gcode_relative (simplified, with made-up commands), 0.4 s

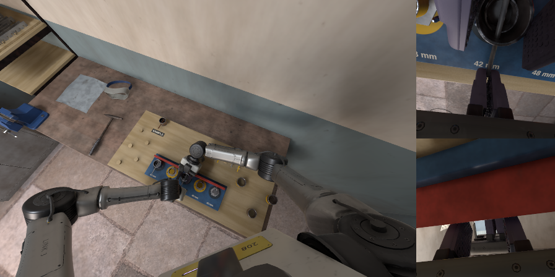R 326 70 76, -51 64 -57, -78 -62 0, 41. L 274 119 62, 0 0 -100, -69 -72 0, 4. Base. Head -19 69. Camera 213 -18 830, 34 -12 -93, -33 -95 0

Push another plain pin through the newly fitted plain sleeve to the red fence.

T1 G91 G1 X0.0 Y0.0 Z0.0 A0.0 B0.0 C0.0 S31.8
T2 G91 G1 X7.0 Y-7.2 Z0.0 A0.0 B0.0 C0.0 S0.0
